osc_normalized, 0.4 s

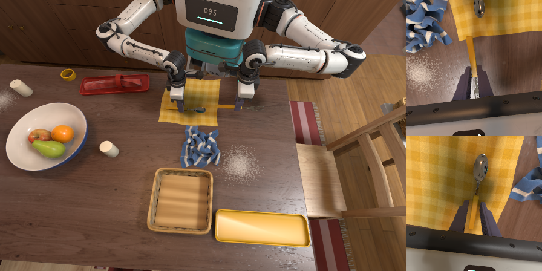R 405 -36 25, 0 0 -100, 96 29 0, 28. L 373 206 112, 0 0 -100, -96 -29 1, 15. Base. Camera 837 214 754, -41 -13 -90, -34 94 2

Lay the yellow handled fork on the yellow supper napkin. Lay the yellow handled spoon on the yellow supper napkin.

[0.040, -0.094, 0.215, 0.000, 0.000, 0.000, 0.56, 0.017, -0.193, -0.026, 0.011, -0.023, -0.001, 0.85, 0.000, 0.000, 0.000]
